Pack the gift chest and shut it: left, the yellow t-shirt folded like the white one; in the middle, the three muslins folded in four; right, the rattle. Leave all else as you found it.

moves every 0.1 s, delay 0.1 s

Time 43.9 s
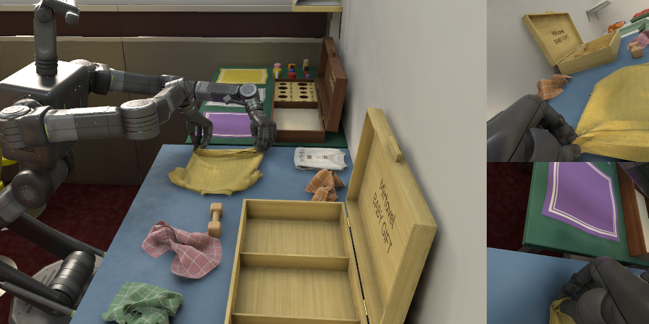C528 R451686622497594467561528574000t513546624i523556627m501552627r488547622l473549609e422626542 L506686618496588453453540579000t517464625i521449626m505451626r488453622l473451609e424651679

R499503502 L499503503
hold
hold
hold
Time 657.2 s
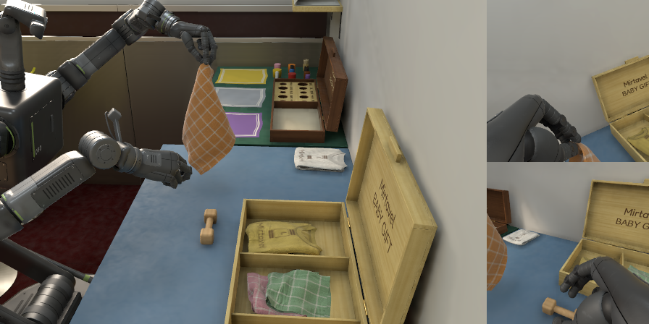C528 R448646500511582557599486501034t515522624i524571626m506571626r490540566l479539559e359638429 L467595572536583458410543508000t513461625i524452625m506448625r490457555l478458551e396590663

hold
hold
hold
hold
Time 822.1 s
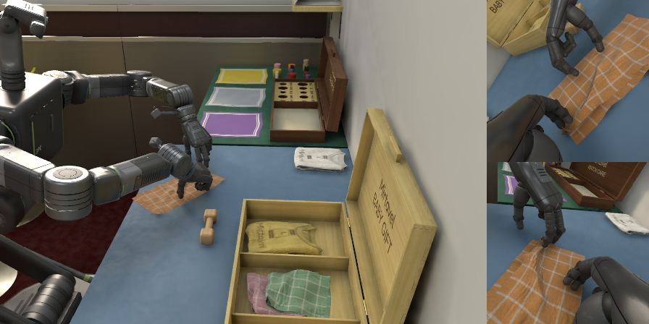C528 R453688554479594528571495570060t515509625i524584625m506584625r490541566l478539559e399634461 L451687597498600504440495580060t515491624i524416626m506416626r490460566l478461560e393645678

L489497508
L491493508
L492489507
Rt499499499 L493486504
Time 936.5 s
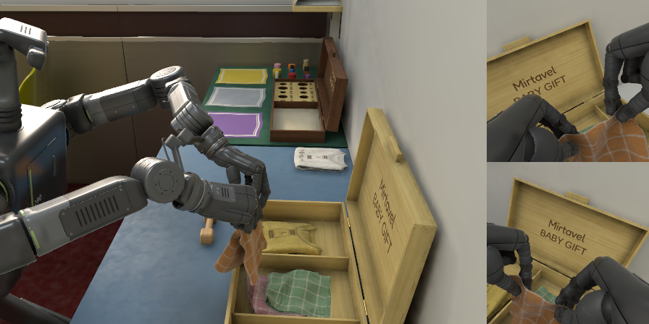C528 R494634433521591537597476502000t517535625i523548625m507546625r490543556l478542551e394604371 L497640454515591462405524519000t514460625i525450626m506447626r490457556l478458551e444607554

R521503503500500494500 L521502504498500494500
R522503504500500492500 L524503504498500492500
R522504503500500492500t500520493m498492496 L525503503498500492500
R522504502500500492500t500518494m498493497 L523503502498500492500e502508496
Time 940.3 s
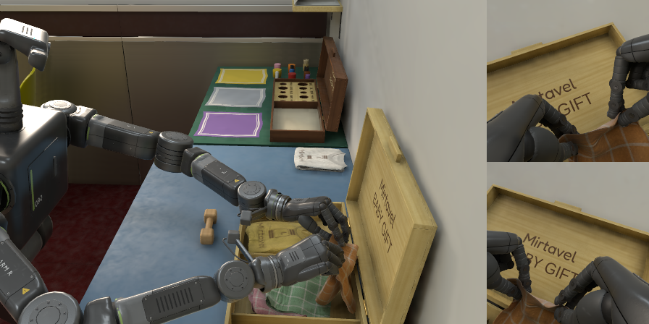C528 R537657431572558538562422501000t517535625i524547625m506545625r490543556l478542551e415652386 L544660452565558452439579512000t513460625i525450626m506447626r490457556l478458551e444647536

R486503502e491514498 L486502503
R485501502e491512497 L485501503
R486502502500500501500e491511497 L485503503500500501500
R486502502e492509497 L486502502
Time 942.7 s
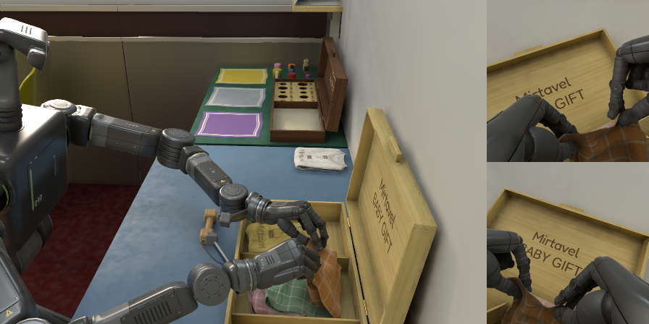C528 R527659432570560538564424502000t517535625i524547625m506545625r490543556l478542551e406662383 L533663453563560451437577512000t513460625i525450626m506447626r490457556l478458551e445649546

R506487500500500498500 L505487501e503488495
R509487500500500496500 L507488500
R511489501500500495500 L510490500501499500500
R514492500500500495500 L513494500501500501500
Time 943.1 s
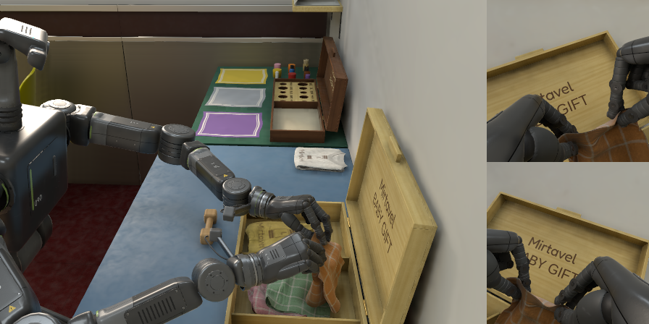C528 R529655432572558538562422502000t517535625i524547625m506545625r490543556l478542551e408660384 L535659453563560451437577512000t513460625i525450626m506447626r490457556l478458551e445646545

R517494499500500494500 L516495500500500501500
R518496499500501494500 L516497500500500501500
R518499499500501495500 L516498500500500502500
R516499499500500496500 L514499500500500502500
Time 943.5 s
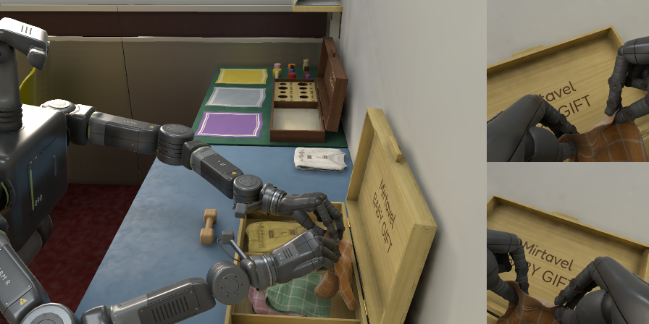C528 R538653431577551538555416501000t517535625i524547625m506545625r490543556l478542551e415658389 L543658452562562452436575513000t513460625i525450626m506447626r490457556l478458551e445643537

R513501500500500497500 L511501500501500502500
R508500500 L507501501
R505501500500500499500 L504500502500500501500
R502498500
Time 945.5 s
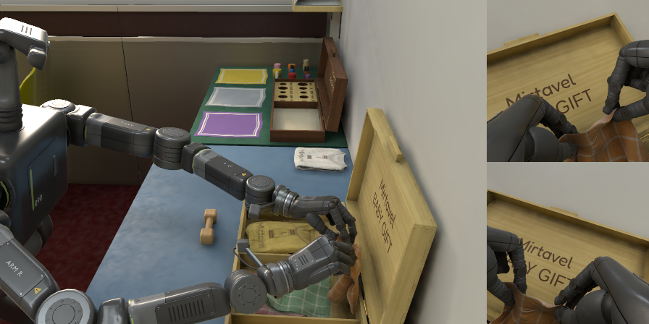C528 R543655431579548538552414501000t517535625i524547625m506545625r490543556l478542551e418656393 L547660451560564452433573514000t513460625i525450626m506447626r490457556l478458551e444642531

R488503502500500500500 L489502503
R485500502499500502500 L485501503499500499500
R483499502 L483500503499500498500e502505516
R482500503500500503500 L483499503
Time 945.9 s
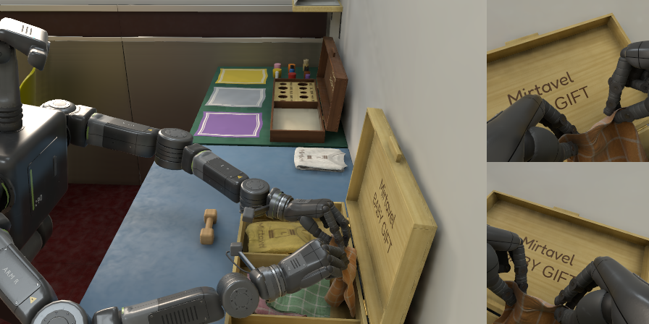C528 R539657431579549538552415501000t517535625i524547625m506545625r490543556l478542551e414661391 L543662452561563452433574513000t513460625i525450626m506447626r490457556l478458551e445645537

R483500503500501504500 L485498503500500499500
R484499502500500505500 L486499503500500499500
R484499503500500505500e491503493 L485499502
R484499502500500505500t500520493i496492496m499493496e492503494 L485498502
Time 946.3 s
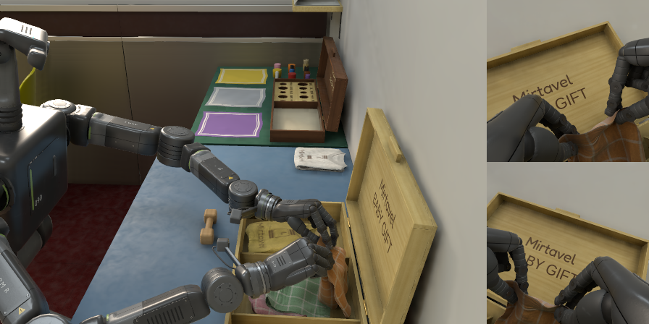C528 R532658432576553538557418501000t517535625i524547625m506545625r490543556l478542551e409664387 L537662453562562452435575513000t513460625i525450626m506447626r490457556l478458551e445646543

R484501503500500505500t500518494i497492497m499494497e492503494 L486499503
R485500503500500505500e493501493 L487500503500500501500
R487502502500500505500m501495497e494501494 L488501502
R490501502e495500496 L490501502500500501500
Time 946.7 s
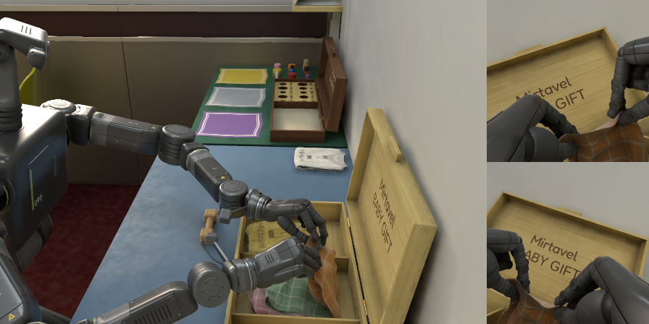C528 R525659433572559537563423501000t516535625i525547624m504545625r490543556l478542551e405666384 L531663453562562452435575513000t513460625i525450626m506447626r490457556l478458551e445647548

R492501501499500502500e497499497 L493500502
R495500501e498499498 L496499501
R497499501500500501500e500499500 L498499501
Re501499500
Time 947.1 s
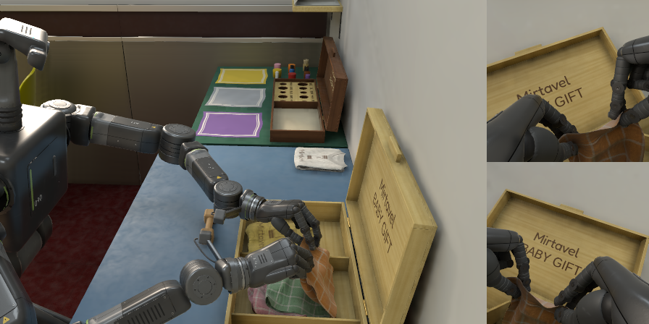C528 R523660433570561537566424501000t517535625i525547624m505545625r490543556l478542551e403666383 L529663453561563452434574513000t513460625i525450626m506447626r490457556l478458551e445648549

hold
hold
hold
hold
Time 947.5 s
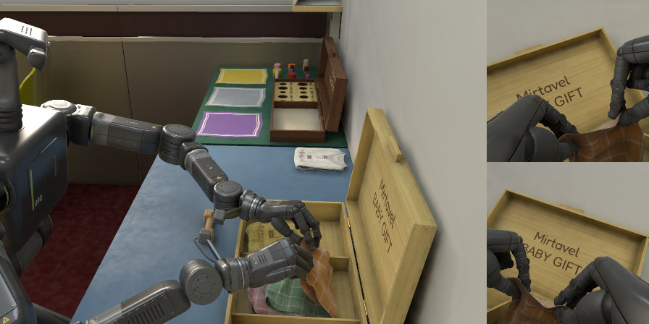C528 R523659433570561537566425501000t517535625i525547624m505545625r490543556l478542551e403666383 L529663453561563452434574513000t513460625i525450626m506447626r490457556l478458551e445648549

R499499501
L498499502
R497499502500499501500 L496499502500500501500
R494498502 L494499502
R491497502499500502500 L491498503501501501500
R488499503499500503500 L488499503501501502500
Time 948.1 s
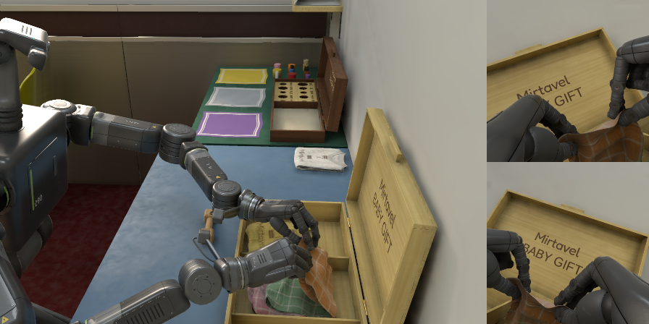C528 R521659433569562538567425501000t517535625i525547624m505545625r490543556l478542551e403666382 L527663454561564452433573513000t513460625i525450626m506447626r490457556l478458551e445647551

R487499504500500504500 L487499504501500503500
R486501504500500505500 L486502504501500504500
R487504504500500505500 L486505504501500505500
R488507503500499505500 L486508503501500505500e500497505
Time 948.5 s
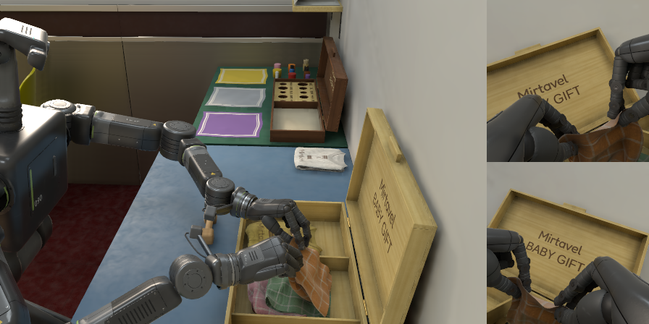C528 R516660434565566538571430502000t517535625i525547624m505545625r490543556l478542551e400666380 L522664455557567453430570514000t513460625i525450626m506447626r490457556l478458551e445647554

R489508502499499505500 L488509502501500505500
R489508502499500505500 L490508502501501505500
R491508502500500505500 L491509502501500505500
R494506502500500505500 L493507502501500504500
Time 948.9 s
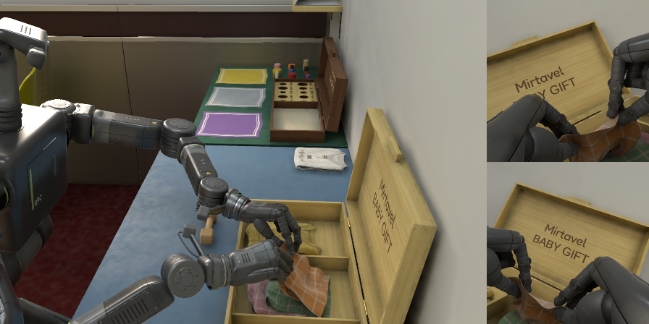C528 R512664435560571538575434502000t517535625i525547624m505545625r490543556l478542551e398665379 L518668455553571454425565515000t513460625i525450626m506447626r490457556l478458551e445646555

R496504501 L495505501500500503500
R497502501500500502500 L497503502500500502500
hold
L499499501
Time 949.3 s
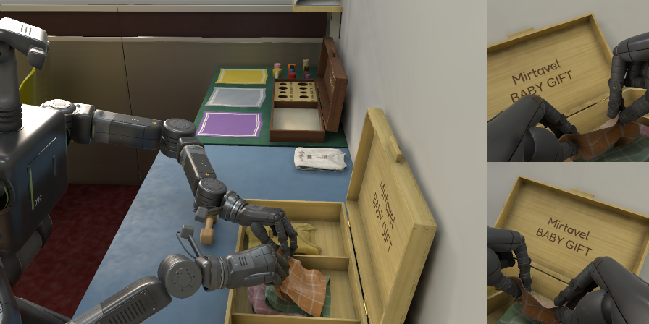C528 R510667435556574538579439502000t517535625i525547624m505545625r490543556l478542551e398665378 L515671456549574454422561515000t513460625i525450626m506447626r490457556l478458551e445646556

hold
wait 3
L500498501
hold
hold
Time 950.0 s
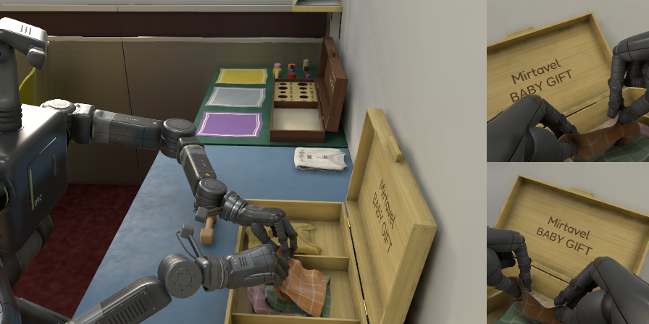C528 R510667435556574538579439502000t517535625i525547624m505545625r490543556l478542551e398665378 L516671455549574454422561516000t513460625i525450626m506447626r490457556l478458551e445646556

hold
R498500501 L498500501500500501500
R498501501500500502500 L497501501
R497503501500500503500 L496503501500500503500
R495504501499500504500 L495505501501500504500
R493506501499500505500 L494507501501501505500
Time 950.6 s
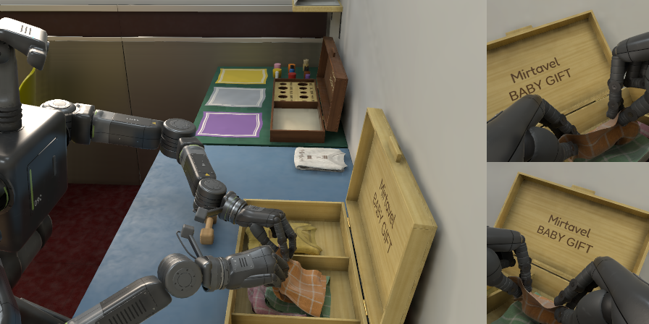C528 R510668435555575538580440502000t517535625i525547624m505545625r490543556l478542551e398664378 L515672455548575455421559516000t513460625i525450626m506447626r490457556l478458551e445646556

R493506501500500506500 L493507501501501506500
R492507501500500507500 L493508502501500507500e501494499
R492508502500500508500e501499500 L493507502502500507500
R493506502499500507500 L493506501502500506500
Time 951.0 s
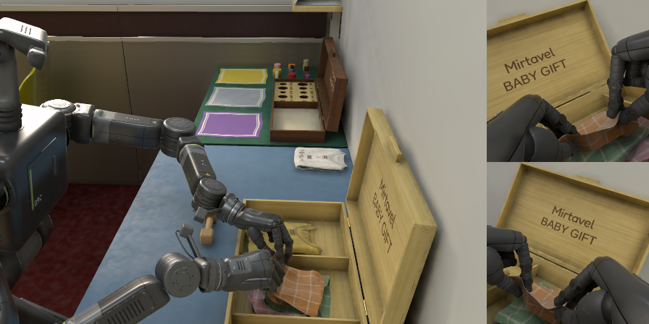C528 R506672435547580537586449502000t517535625i525547624m505545625r490543556l478542551e397663376 L512677455540580456416551517000t513460625i525450626m506447626r490457556l478458551e446644556

R494505502499500506500 L494506501501500506500
R495503501500500504500 L496504501500500504500
R496502501500500503500 L497502502500500503500
R497500501
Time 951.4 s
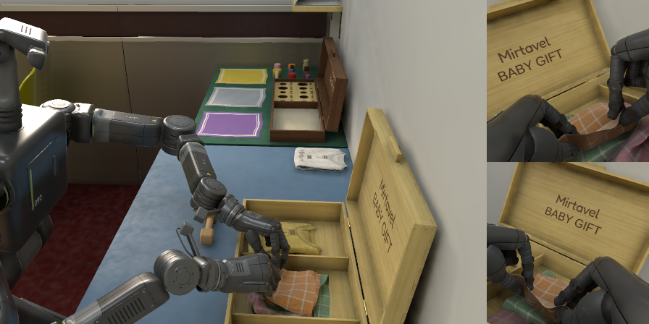C528 R504675435540584537590456502000t517535625i525547624m505545625r490543556l478542551e397663376 L510679455534584457412544518000t513460625i525450626m506447626r490457556l478458551e446644556

hold
hold
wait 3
R501497500500500499500 L500497501500500499500
R503495500500500498500 L502495500500500497500
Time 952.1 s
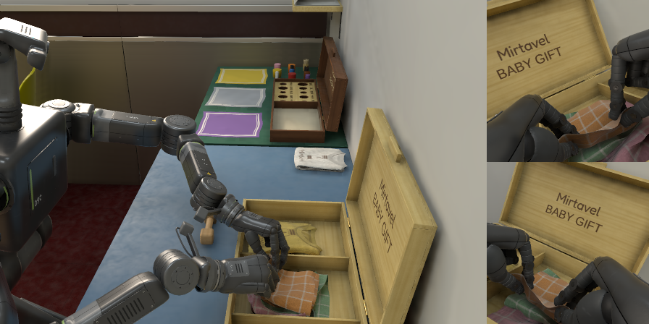C528 R504675435540584537590456502000t517535625i525547624m505545625r490543556l478542551e397663376 L510680456533584457412544518000t513460625i525450626m506447626r490457556l478458551e446644556

R506492499500500495500 L505492500499500495500
R509490499500500493500 L507490500499500494500
R511489499500500492500 L509489500499500492500
R512488499500500491500 L511488500498500491500
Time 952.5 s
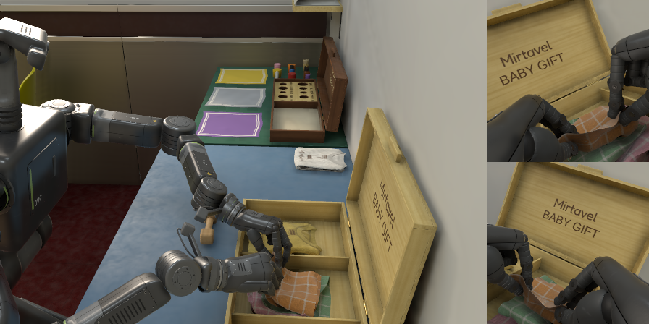C528 R508672435546581537586450502000t517535625i525547624m505545625r490543556l478542551e398663377 L513676455539581457415550517000t513460625i525450626m506447626r490457556l478458551e446645555

R513488499500500490500 L513488500498500490500
R513489499500500490500 L514487500498500490500e500504495
R513489499500501490500 L515487500498500490500e500504494
R514489499500501490500 L516488499497500490500e499505493
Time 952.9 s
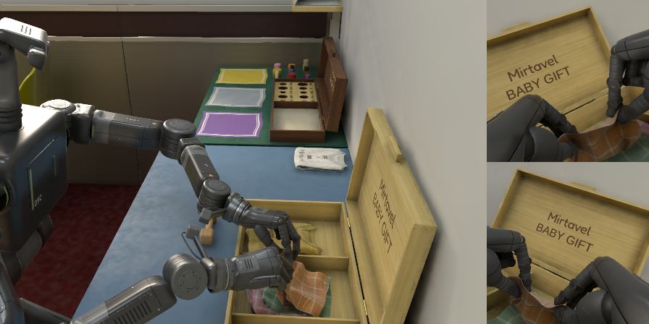C528 R514667434556574537579438502000t517535625i525547624m505545625r490543556l478542551e400665380 L519672455550574455423562516000t513460625i525450626m506447626r490457556l478458551e445646553

R515489500500500491500 L517488499497500490500
R515490499500500492500 L517489499498500491500
R516491499500500493500 L517490499498500492500
R517491498500500493500 L517490499498500494500
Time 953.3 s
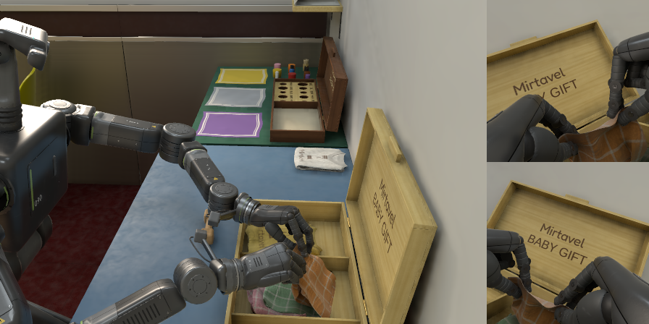C528 R521663433565566538571429502000t517535625i525547624m505545625r490543556l478542551e403666383 L527667454559565453432572514000t513460625i525450626m506447626r490457556l478458551e445649549

R517492499500500493500 L517492499499500496500
R517493499500500492500 L517493499
R518493498500500492500 L517494499
R519494498500500493500 L517494499
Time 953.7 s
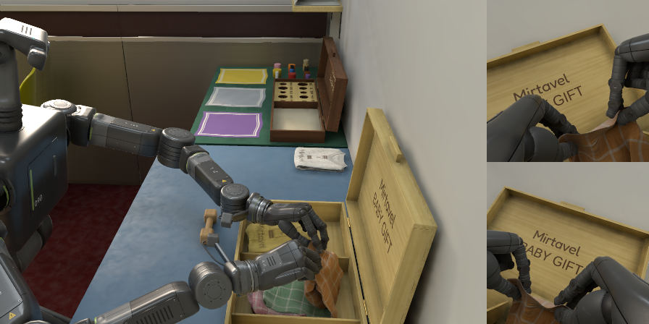C528 R529660432572559538563422502000t517535625i525547624m505545625r490543556l478542551e408664386 L535664453562562452435575513000t513460625i525450626m506447626r490457556l478458551e445649544

R520494498500500493500 L518495500
R520495499500500493500 L517495500500500501500
R520494499500501494500 L517495499500500502500
R519493499500501495500 L517493499500499502500
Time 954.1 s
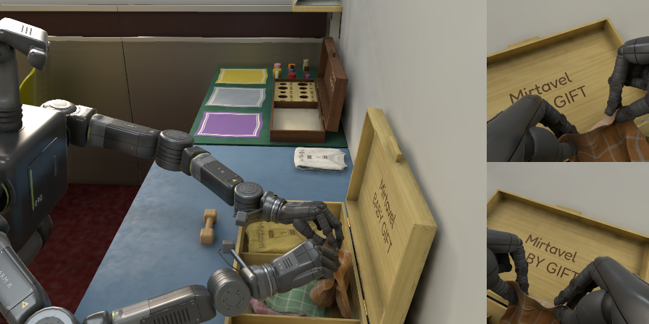C528 R537658431576552538556417502000t517535625i525547624m505545625r490543556l478542551e413661389 L542663452561562452435575514000t513460625i525450626m506447626r490457556l478458551e445647538

R514491499 L512492500
R508489500500500499500 L507488501
R503489501 L503489502500500500500
R501491501 L501490502
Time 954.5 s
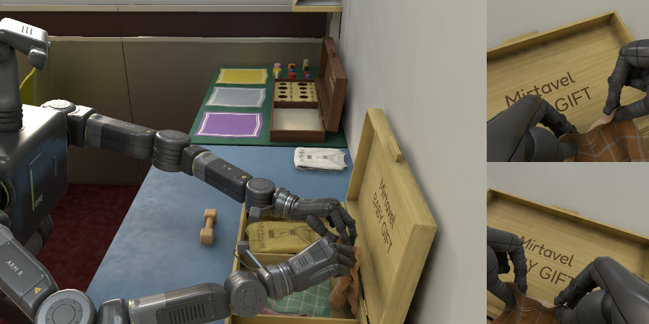C528 R544655431579548538552414501000t517535625i525547624m505545625r490543556l478542551e419654392 L548660451560564452433573513000t513460625i525450626m506447626r490457556l478458551e444642530

R500494501
R499497501 L499497502
hold
hold
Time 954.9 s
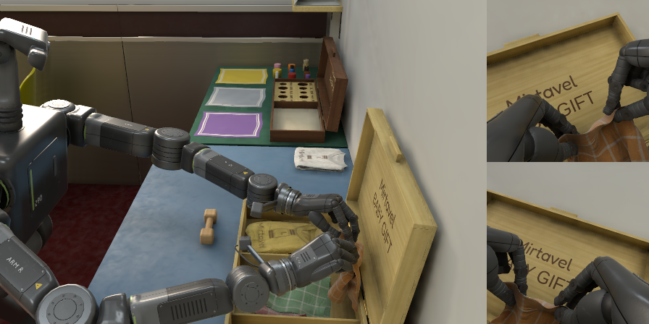C528 R544653431579548538552415501000t517535625i525547624m505545625r490543556l478542551e419653392 L549658451560564452433573513000t513460625i525450626m506447626r490457556l478458551e444641529

hold
L498498502
hold
L497498503
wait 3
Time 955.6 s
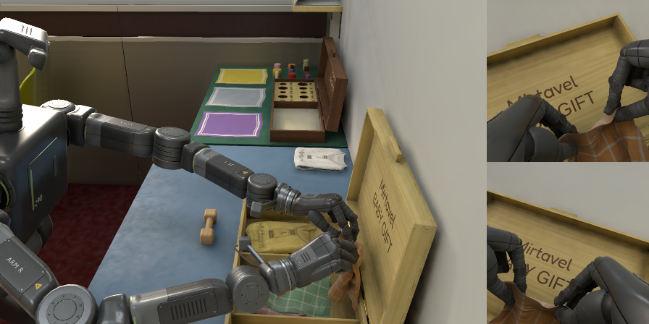C528 R544653431579548538552415501000t517535625i525547624m505545625r490543556l478542551e419653392 L548658452560564452433573513000t513460625i525450626m506447626r490457556l478458551e444641530

hold
hold
R498501500 L498501500
R498503499500500499500 L497503499
R496506498 L496506498
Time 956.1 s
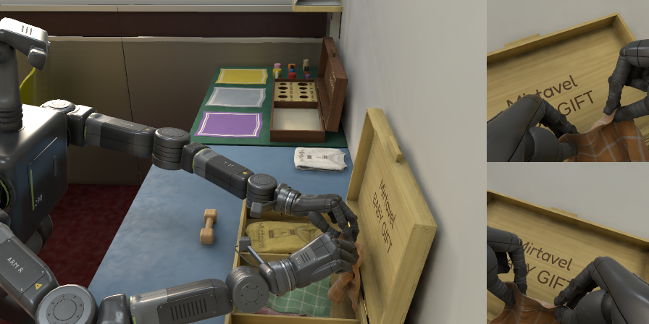C528 R544654431579548538552414501000t517535625i525547624m505545625r490543556l478542551e419654392 L548659451560564452433573513000t513460625i525450626m506447626r490457556l478458551e444641530

R495507498 L495506499
R491506500 L492506500e500504504
R487503502500500501500 L488503503500501499500e503504514
R483502504500500502500 L484501505500501498500e503506520
